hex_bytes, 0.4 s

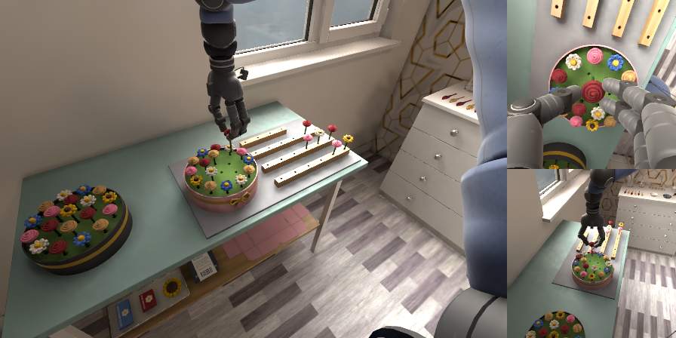R -75 391 598, 1 100 0, 70 0 -72, 26, tips 0 -25 176, 15 24 178, -15 23 178. Base. Camera 596, 0 68 73, 100 0 0

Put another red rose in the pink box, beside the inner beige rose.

7DA7BF868800800800ED98007F280180080C800800818802800800800
